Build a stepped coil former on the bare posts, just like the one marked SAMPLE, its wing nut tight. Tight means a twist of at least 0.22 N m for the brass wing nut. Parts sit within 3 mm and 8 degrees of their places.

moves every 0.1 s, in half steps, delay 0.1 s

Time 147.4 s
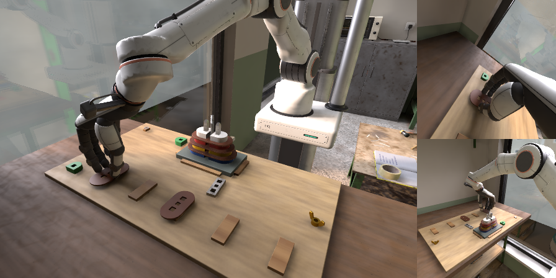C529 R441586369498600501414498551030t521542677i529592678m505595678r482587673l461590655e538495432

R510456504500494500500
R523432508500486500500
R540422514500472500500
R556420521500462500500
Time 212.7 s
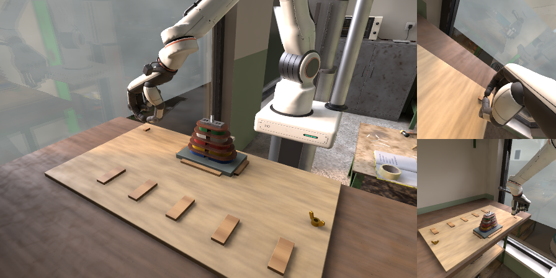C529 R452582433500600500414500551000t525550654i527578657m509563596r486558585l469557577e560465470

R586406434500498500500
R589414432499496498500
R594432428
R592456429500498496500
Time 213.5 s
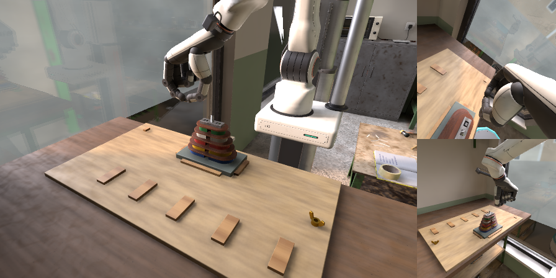C529 R488558405498600500413498549000t525550654i527578657m509563596r486558585l469557577e576461474

R564502451
R544504465
R524510484
R507514495
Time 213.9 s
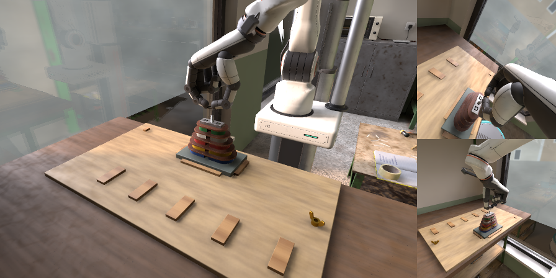C529 R502558394498600500412498548000t525550654i527578657m509563596r486558585l469557577e577461471

R501510502
hold
Ri500497499m500500499r500501500
hold
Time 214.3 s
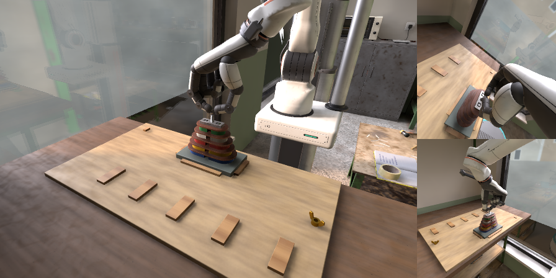C529 R504560393499600500412500548000t525550654i527578657m509563596r486558585l469557577e577461470

R498500501
R498502501
R496504501
R496506501
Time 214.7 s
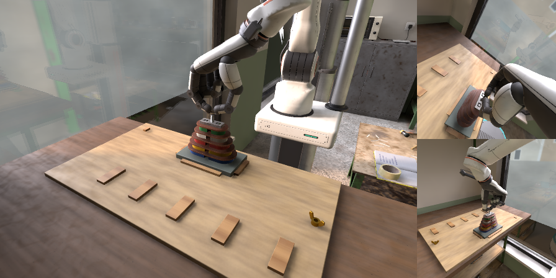C529 R503561393500600500412500548000t525551654i526578657m509563595r486559585l469557577e577461470

R496506501
R498504501
R501504502
R501504502
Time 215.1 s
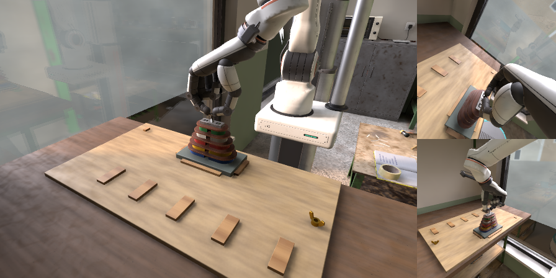C529 R503562393500600500412500548000t524551654i526578657m509563595r486559585l469557577e576462469

R501504502
hold
R501504502
R501506502
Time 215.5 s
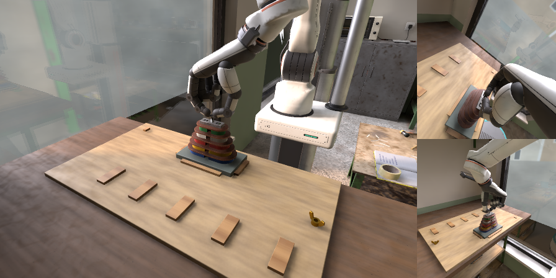C529 R503563393499600500412500548000t524551654i526578657m509563595r486559585l469557577e576462469

R501508502
R500506500
R498506501
R499508503
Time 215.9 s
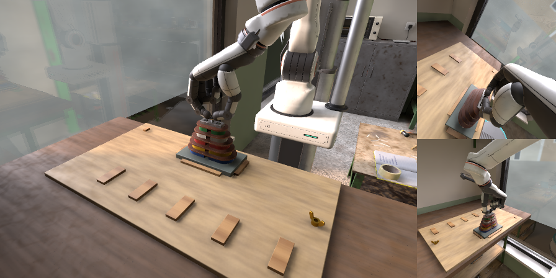C529 R503565393500600500412500548000t524551654i526578657m509563595r486559585l469557577e576462468

R499508503
R501504502
hold
hold
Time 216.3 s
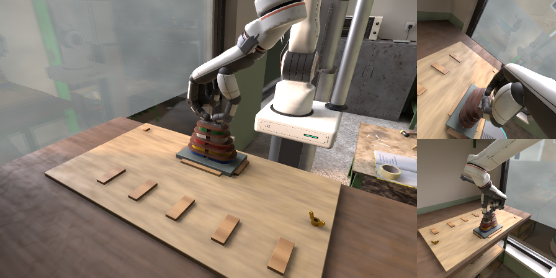C529 R503566393499600500412500548000t524551654i526578657m509563595r486559585l469557577e576462468

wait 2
Rt501502499i500498499
Rt500499500i500499500
Ri500501500
Rt500498500i500502500
Rt500498500i500504500
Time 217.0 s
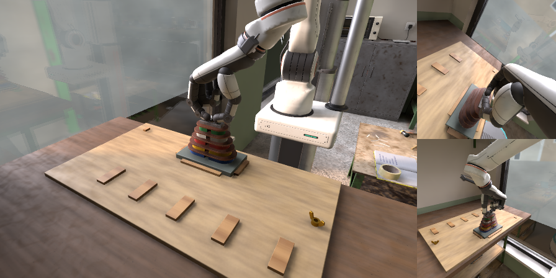C529 R503566393499600500412500548000t524549655i526578657m509563595r486559585l469557577e576462468

Rt500497500i499504500
Rt500492500i498513500m500500503r500500503l500500502
Rt500494500i498513500m500501505
Rt500497500i498512500l500500502
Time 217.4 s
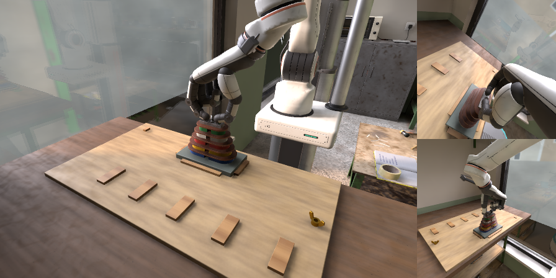C529 R503566393499600500412500548006t524546655i526584656m509563596r486559586l469557578e576462468

Rm500500503r500500503l501500502
Rt500501500i500500501m500500503l501500502
Ri500498500m500498505r500500503l501500502
Ri500497500r500500503l500500502
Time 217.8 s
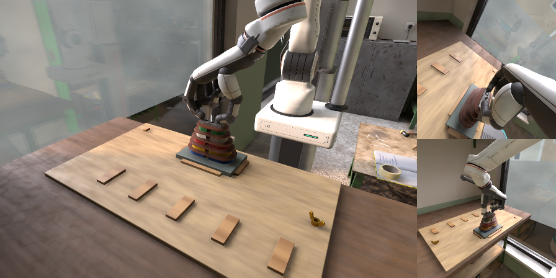C529 R503566393499600500412500548015t524543654i524595656m509563601r486559590l469557581e576462468

R501496502i500497500m500500502l500500502
R502482499500498500500i500497500m500500501r500499502l500499502
R505462496500496500500l501499501
R517458483500490500500r500499501l501499501
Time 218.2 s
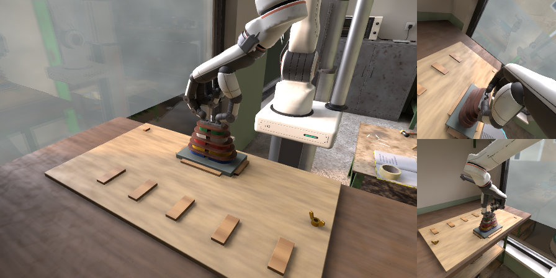C529 R503564393499600500411500547012t524543654i524591657m509562605r486558593l469556584e576462469

R533470463500482500500i500499500
R550484441500472500500
R565492425500464500500
R573498417500460500500
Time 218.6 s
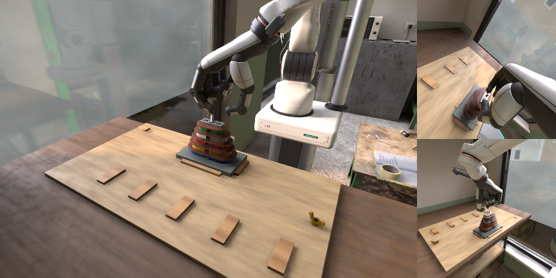C529 R510558385499600500406499535011t524543654i524591657m509561605r486557594l470556584e578461470

R575500417499460498500
R574502415499458498500
R574506415497458499500
R575524417497460497500
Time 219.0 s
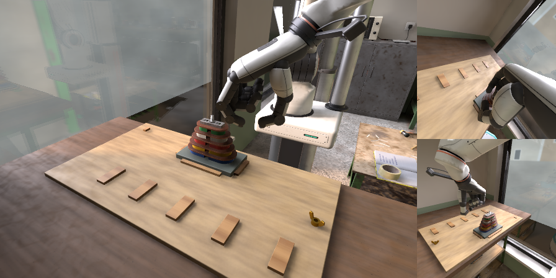C529 R526558366499600501400499505011t524543654i525590657m509561605r486557594l470556584e580462465

R574548415497458497500
R571570418497460497500
R570584421497460497500
R560586433497466497500
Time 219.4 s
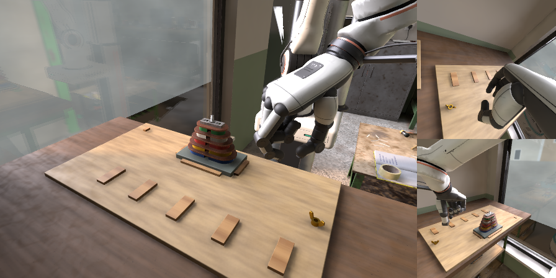C529 R544570345499600501404500471011t524543654i525590657m509561605r486557594l470556584e582466452

R544580453497476497500
R526560473495486498500
R511536489
R500514500
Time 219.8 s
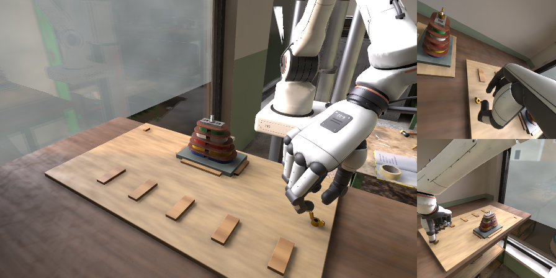C529 R553586336499600501410500456011t524543654i525590657m509561605r486557594l470556584e583470444

R497504503497500499500
hold
hold
hold
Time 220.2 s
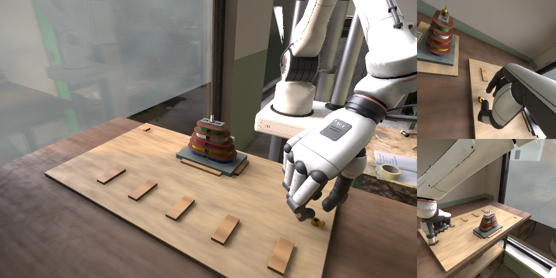C529 R553587335500600500410500456011t524543654i525590657m509561605r486557594l470556584e583470444

hold
hold
R497498503
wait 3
R501500504
R501504504
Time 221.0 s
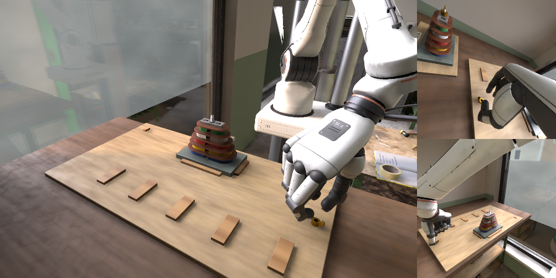C529 R552587336500600500410500456011t524543654i525590657m509561605r486557594l470556584e583470444

R501506504500498500500
R501506504
R501506504
R500508504
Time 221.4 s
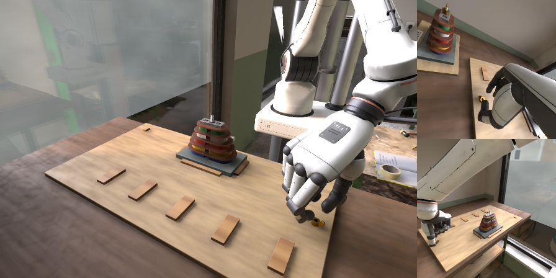C529 R553589336500600500411500455011t524543654i525590657m509561605r486557594l470556584e583471443

R499510503
R499510503
R499510503
R499508503
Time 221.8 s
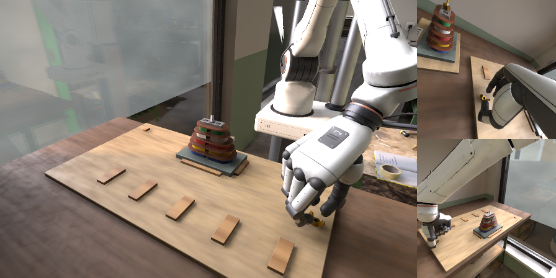C529 R553591336500600500411500455011t524543654i525590657m509561605r486557594l470556584e583471442

R499506503
R499506503
R499504503
R501504502
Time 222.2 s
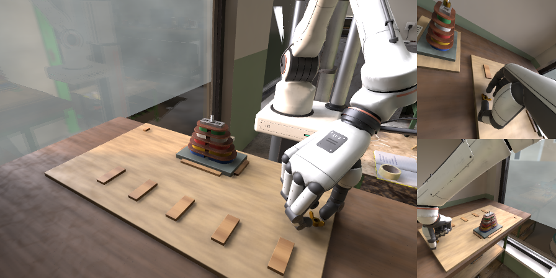C529 R553593336500600500411500455011t524543654i525590657m509561605r486557594l470556584e583472441

R501504502
R499504503
R499498503
hold
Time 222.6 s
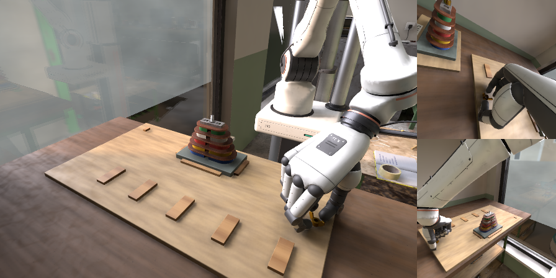C529 R553594336500600500411500455011t524543654i525590657m509561605r486557594l470556584e583472441

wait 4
R500494504
R500490504
hold
hold
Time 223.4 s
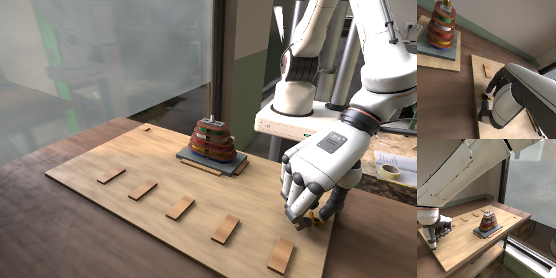C529 R553593336500600500411500455011t524543654i525590657m509561605r486557594l470556584e583472441

hold
Rt500504500i501495500
hold
Rt500504500i500495500
Rt500503500i500495500
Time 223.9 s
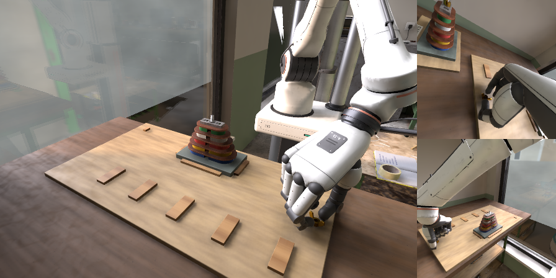C529 R553593336500600500411500455006t524546655i525586657m509561605r486557594l470556584e583472441

Ri500495500
Rt500503500i501494500
Rt500503500i501494500
Rt500504500i501494500
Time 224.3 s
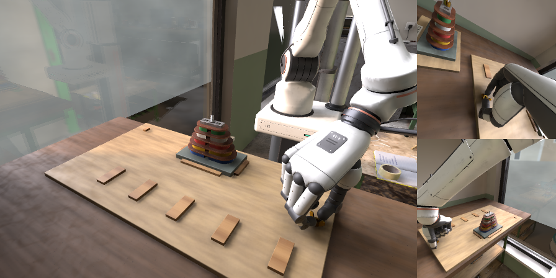C529 R553593336500600500411500455000t524549655i526581658m509561605r486557594l470556584e583472441

Rt500501499i500498498
Rt501503498i501497497m500500497r500500497l500500498
Rm500500495r500500496l501500496
Rt501505498i501496498r500500496
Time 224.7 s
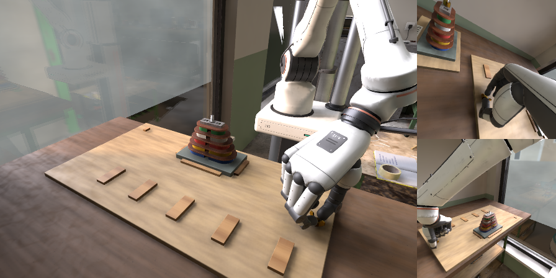C529 R553593336500600500411500455000t524549655i526580657m509562604r486557592l470556583e583472442

Rm500500495r500500496l501501496
Rm500500496r500501496
Ri500495498m500500496r500501496l500501497
Rt500506498i500494498m500500496r500501496l500501497
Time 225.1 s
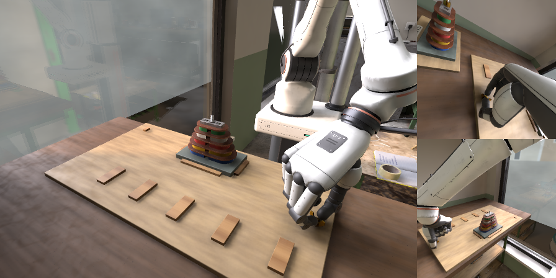C529 R553593336500600500411500455000t524550655i526580657m509562597r486558587l470557578e583472442

R499496503
R499490503t501507497m500501496r499501496l500501497
R496472506500498500500
R490448513500492500500i501494497m500501497r499501497l500501498
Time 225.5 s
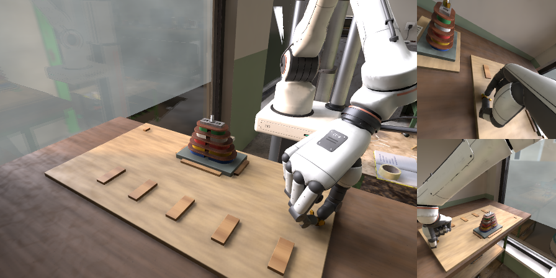C529 R553592336500600500411500455000t524550655i526579657m509562593r486559583l469558575e583472442

R475426529500480500500m500501497r500502498l500501498
R457414549500466500500
R447418557499462498500
R450434554497464499500
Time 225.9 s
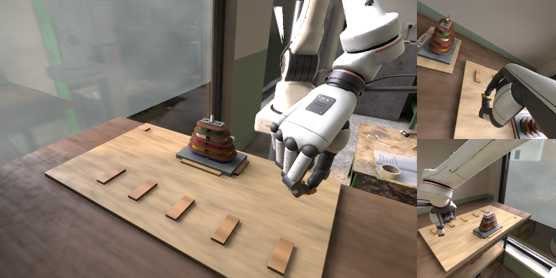C529 R546576343500600500421500439000t524550655i526579657m509563589r486560580l469559573e581465455

R458448547500468500500
R460450546500468500500
R461456543500470500500
R463466543502474499500
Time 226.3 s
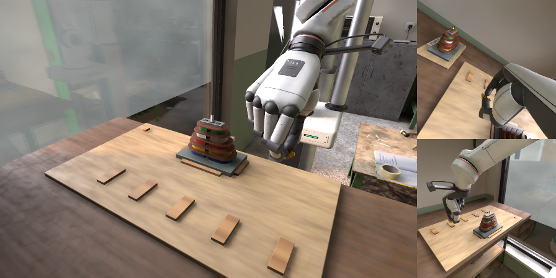C529 R537565354500600500439499421000t524550655i526579657m509563589r486560580l469559572e581461473

R466470539502474499500
R466472539500474500500
R465476542500472500500
R463484543500472500500
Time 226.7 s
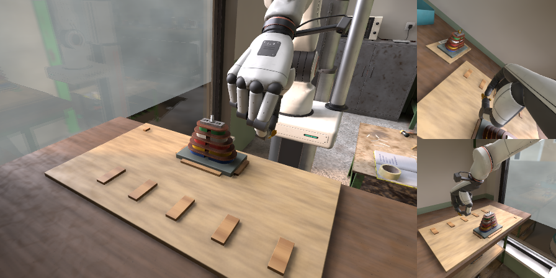C529 R529559362499600500456500410000t524550655i526579657m509563589r486560580l469559572e582460481

R462492541501472497500
R462496541501472497500
R461496543500470500500
R459498549500466500500
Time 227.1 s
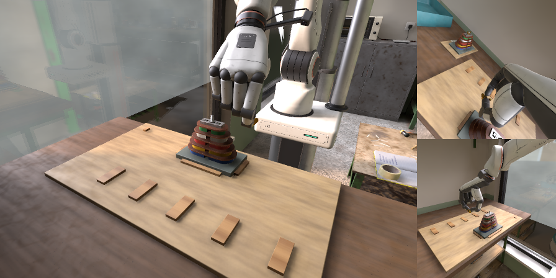C529 R521557371500600500477500403000t524550655i526579657m509563589r486560580l469559572e582460483

R455498550502464499500
R450500554502462499500
R445500563502458499500
R444502565502456499500
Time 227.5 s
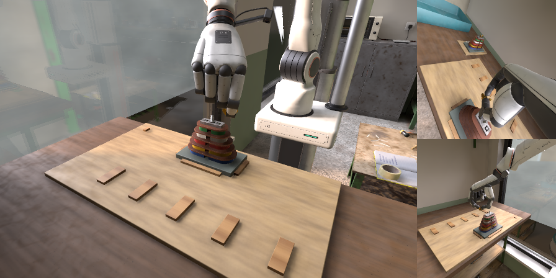C529 R511556382500600499505499400000t524550655i526579657m509563589r486560580l469559572e578460481

R454504553502464499500
R469506536504476499500
R486512519504488499500
R496516506
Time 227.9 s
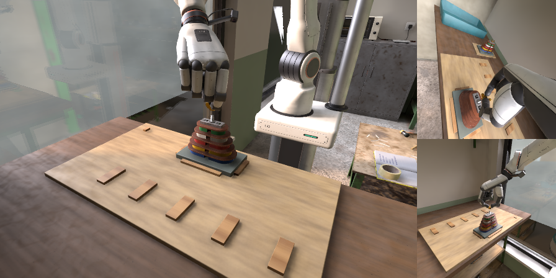C529 R502557392500600499528499404000t524550655i526579657m509563589r486560580l469559572e569461477

hold
R503502501
hold
hold
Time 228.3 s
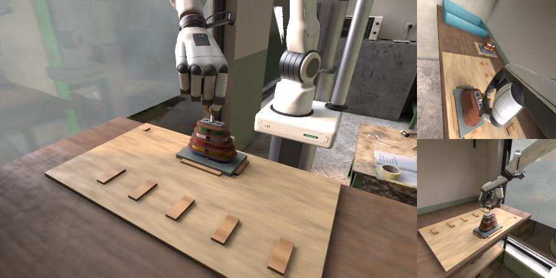C529 R502559392500600500528500404000t524550655i526579657m509563589r486560580l469559572e569462476

hold
hold
R503500501
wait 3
R503500501
hold
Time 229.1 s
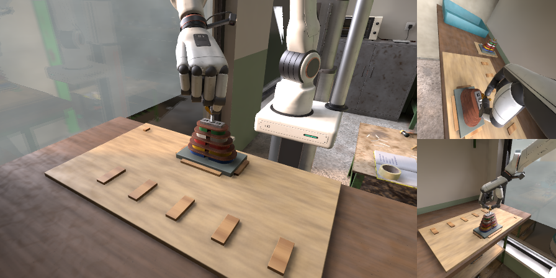C529 R502559392500600500528500404000t524550655i526579657m509563589r486560580l469559572e569462476

R502502499
R502504499497500499500
hold
R501502502
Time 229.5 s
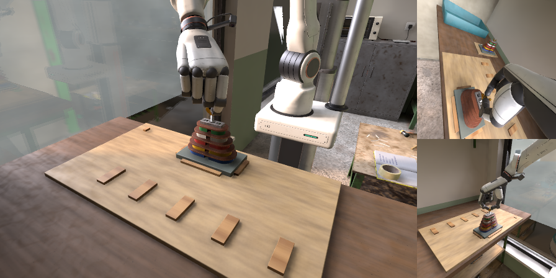C529 R503560391501600499528499404000t524550655i526579657m509563589r486560580l469559572e569462476

R501504502
R501504502
R501502502
R501502502
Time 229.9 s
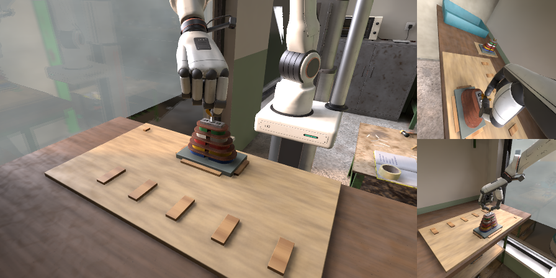C529 R503561392501600499528499404000t524550655i526579657m509563589r486560580l469559572e568462476

R500504500
R500506500
R503506501
R503504501
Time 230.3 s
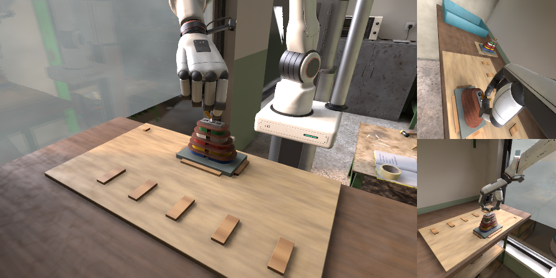C529 R503562391501600499528499404000t524550655i526579657m509563589r486560580l469559572e568462476

R501504502
R501504502
R501504502
R503506501
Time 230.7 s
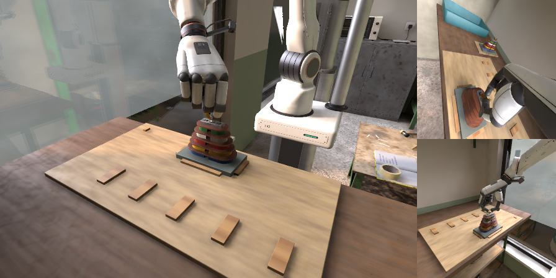C529 R503563391501600499528498404000t524550655i526579657m509563589r486560580l469559572e568462475

hold
R501498502
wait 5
R503500501503500501500t501505498i501496498r500501499
Rt500501500i500499500r500500499
R503498501t500499500i500501500r500499500
R503496501501500502500t500498500i500502500r500500501
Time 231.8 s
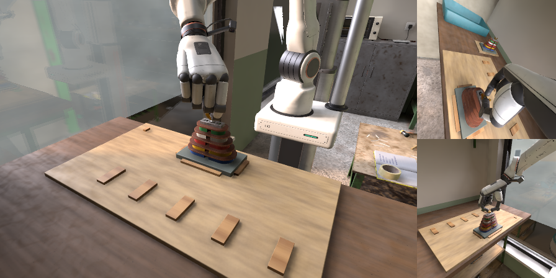C529 R503563391500600500528500404000t524550655i526579657m509563589r486561580l469559572e568462475

R501490502t500497500i500503500
R501482502t500494500i499508500m500499505r500499502l500499502
R501474502t500490501i499512499m500499508r500496505l501497508
R500468500t499486501i498515499m500499508r500497509l500499506
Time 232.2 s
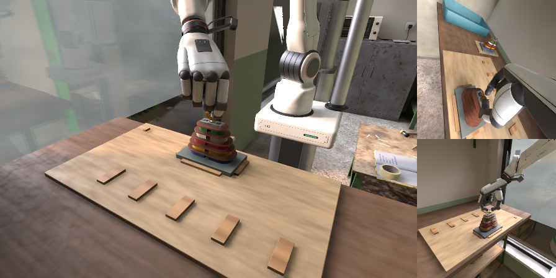C529 R503561392499600500528500404008t524545655i525585657m509563592r486559582l469558574e569461476

R501466502t496484507i497516504m500500509r500500506l501499503
R499470503t496486515i497517515m499500508r500499504l501500502
R498480507t498486518i498513519r500500503l501500502
R497488510t501490514m500500503l500500502
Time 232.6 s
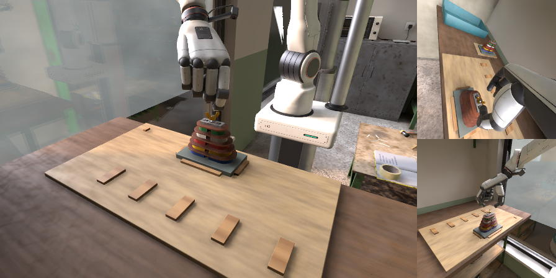C529 R503555392499600500528500404034t521528663i522604663m509562602r486557589l469557579e571461477

R496494512i500501506r500500503l500500502
R496498512i500503503r500500503l500500502
R497500514l500500502
R495498515l500500502
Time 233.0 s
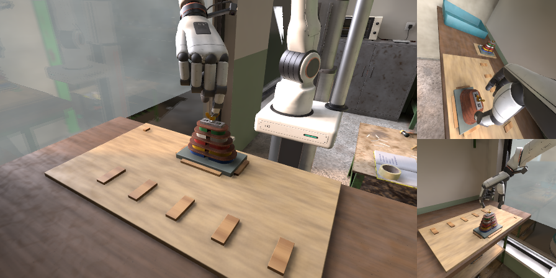C529 R502553394499600500528500404047t522518677i521612677m509562605r486557593l469557582e571461478

R495498515t499500500
R497500514l501499501
R496500512l501499501
R496498512
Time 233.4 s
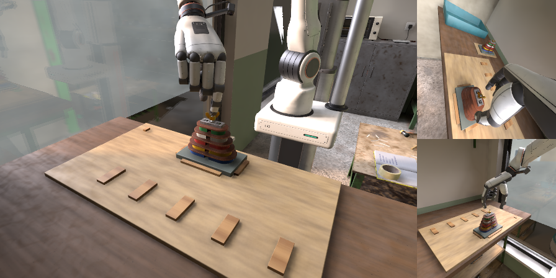C529 R501553397499600500528500404049t521518677i521614678m509562605r486557594l470556584e571461479

R497500510t500500499
R498502507
R500510504
R500518504
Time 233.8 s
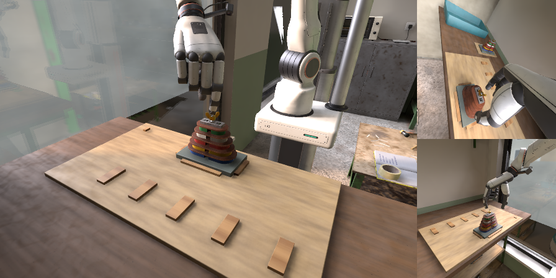C529 R500554399499600500528500404048t521519676i521614678m509562605r486557594l470556584e571461479

R501520502
R501514502
hold
hold
